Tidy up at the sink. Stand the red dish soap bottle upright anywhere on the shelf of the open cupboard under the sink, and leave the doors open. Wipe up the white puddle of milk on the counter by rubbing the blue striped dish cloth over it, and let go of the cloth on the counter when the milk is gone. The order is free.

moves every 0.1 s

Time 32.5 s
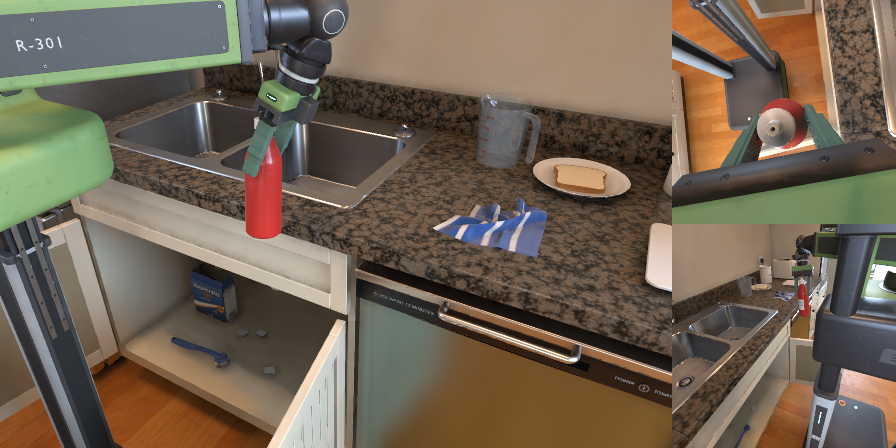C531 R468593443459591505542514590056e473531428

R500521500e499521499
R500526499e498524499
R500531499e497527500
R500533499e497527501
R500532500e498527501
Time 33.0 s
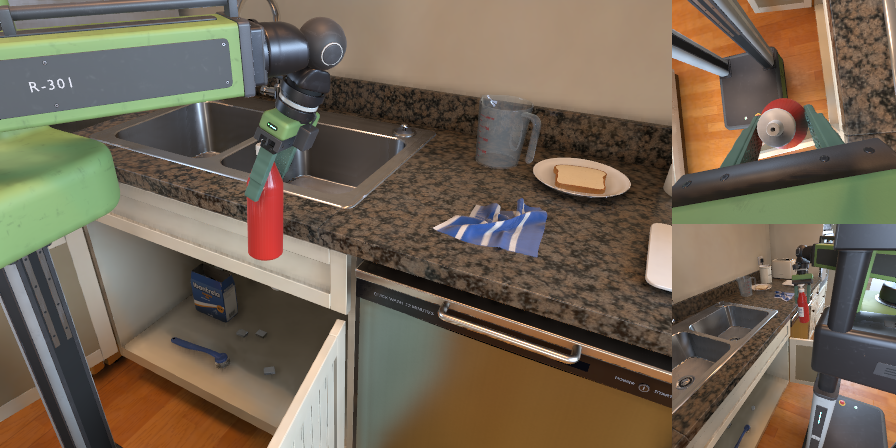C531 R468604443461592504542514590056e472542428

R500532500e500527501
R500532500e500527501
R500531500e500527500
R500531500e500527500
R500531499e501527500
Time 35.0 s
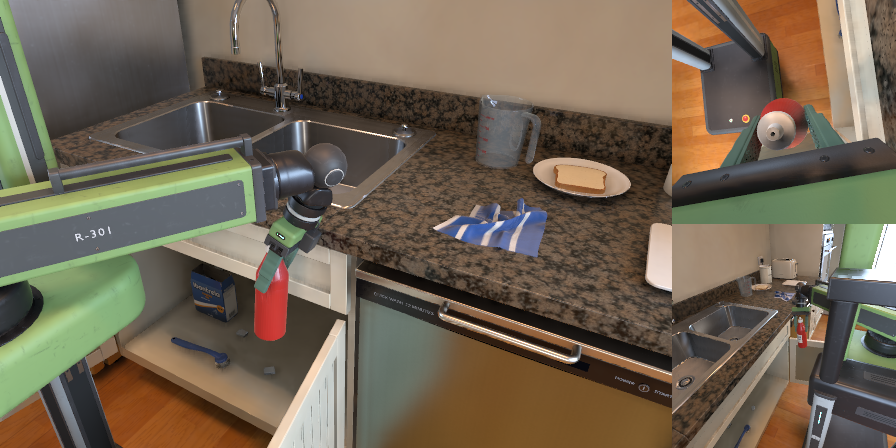C531 R468651443459591505542514590056e473589428

hold
hold
hold
hold
R501503500e501504500
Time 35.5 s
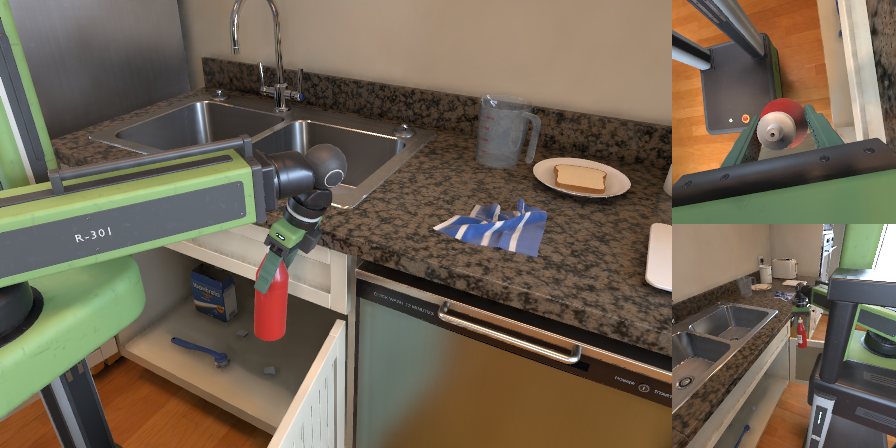C531 R468651443459591505542514590056e473590428

R501508500e501509500
R501514500e501515499
R500519499e500520499
R500525499e498523499
R500530500e497526500
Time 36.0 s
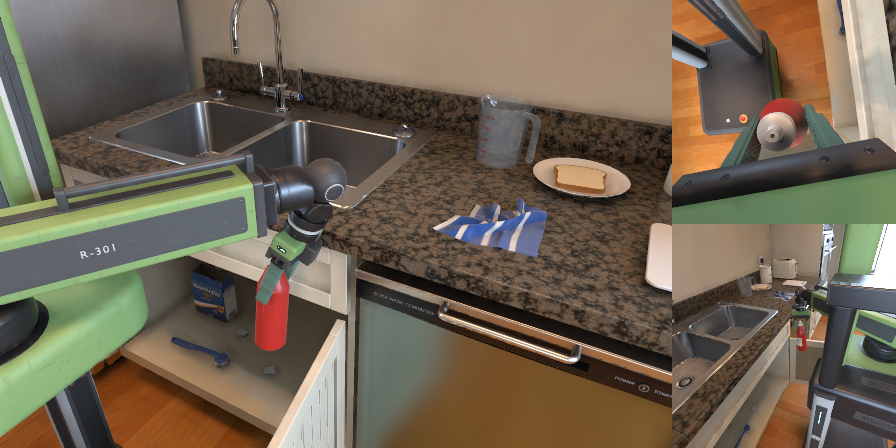C531 R468659443460591505542514590056e473596428

R500533500e497527501
R500533500e498527501
R500531500e499527501
R500532500e500527501
R500532500e500527501
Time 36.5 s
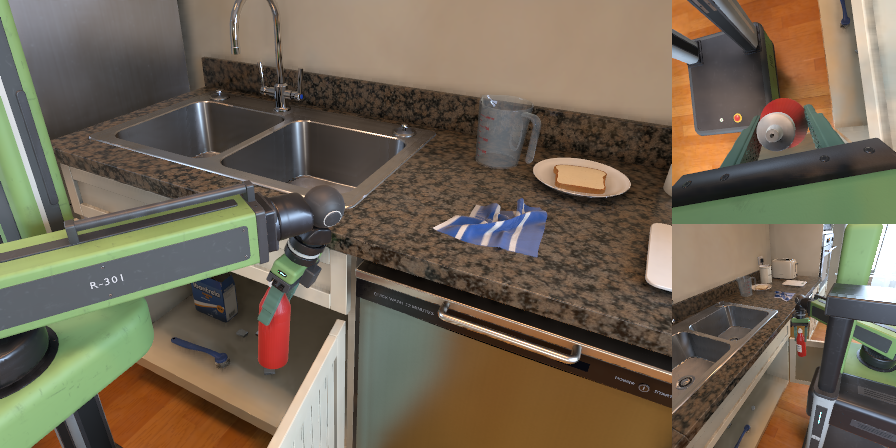C531 R468671443461592504542514590056e472609428

R500531499e500527500
R500531499e500527500
R500531499e500527500
R500531500e500527500
R500532500e500527501
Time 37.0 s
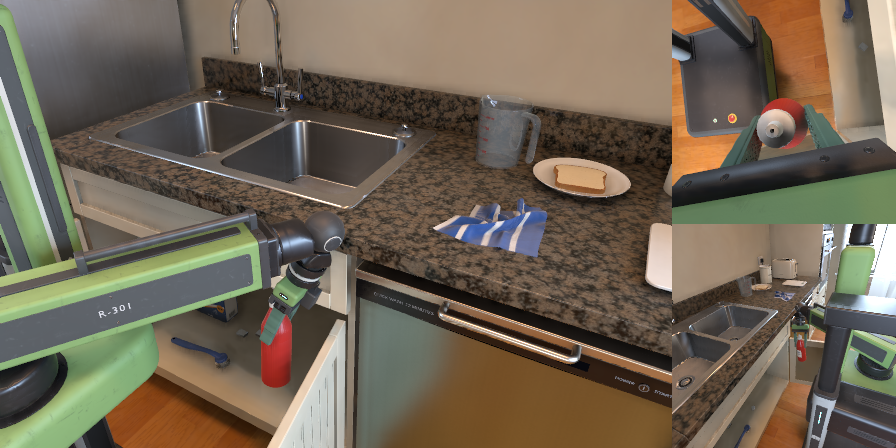C531 R468684443461592504542514590056e472621428

R500532500e500527501
R500531500e500527500
R500531500e500527500
R500531500e500527500
R500531499e500527500
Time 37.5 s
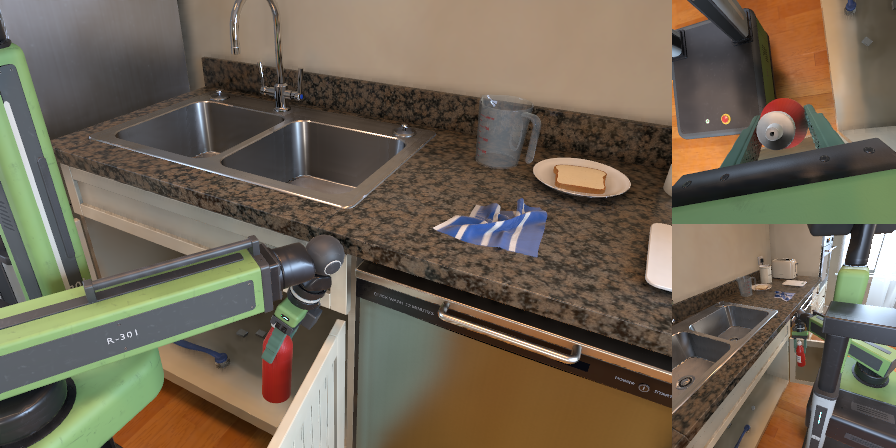C531 R468695443461592504542514590056e472634428

R500531499e500527500
R500531500e500527500
R500530500e501527500
R500526500e502527499
R500521500e504523499
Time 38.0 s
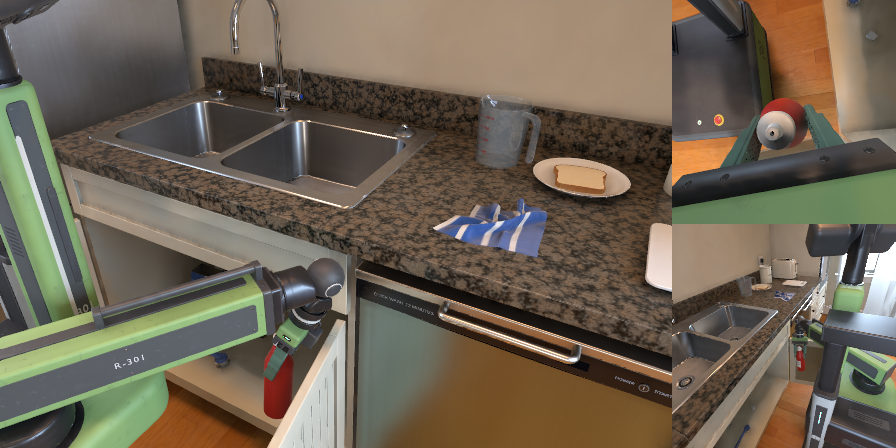C531 R468709443460591505542514590056e473646428

R500513500e502515500
R500506500e500507500
hold
hold
hold
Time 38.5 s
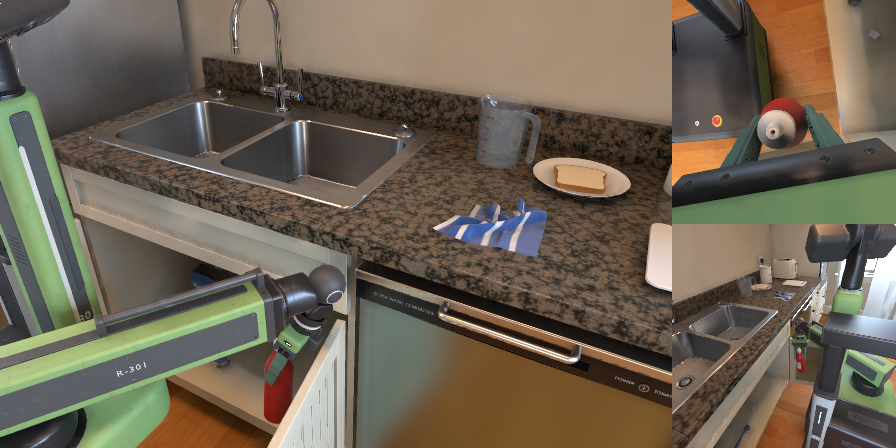C531 R468711443459591505542514590056e473650428

hold
R497499503502495500500
R494498506504491501500
R490497510506486502500
R488497511507484502500
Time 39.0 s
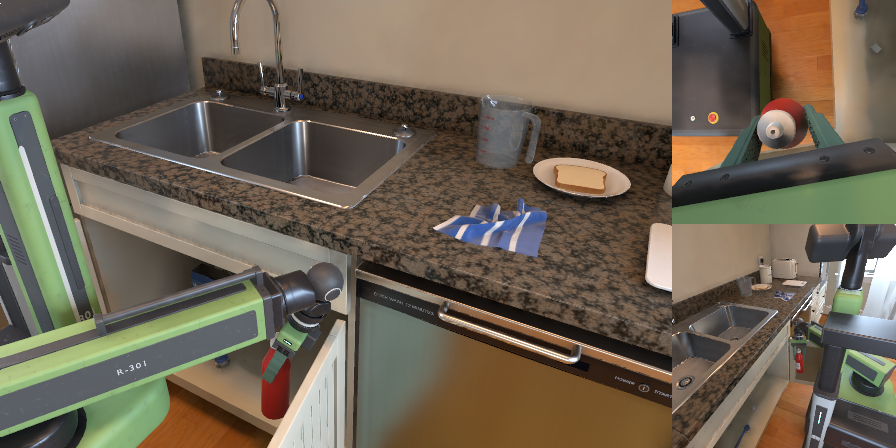C531 R466711446458591504531510595056e472650430

R487497512508483502500
R487497511508483502500
R487496512509484502500
R487496512509484502500
R487496511509484502500
